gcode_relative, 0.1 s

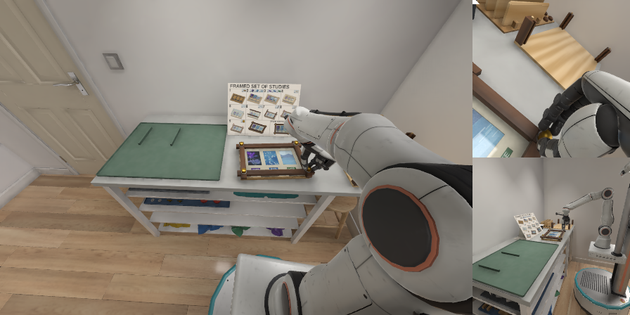R 542 -93 74, 1 0 -100, 31 -95 0, 11, tips 22 49 176, 34 79 178, 9 83 179, -14 61 79, -31 60 72. Base. Camera 22 168 608, 70 10 -71, 15 -99 0

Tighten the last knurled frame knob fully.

G91 G1 X0.0 Y0.0 Z0.0 A0.0 B-0.2 C-11.6 S0.0
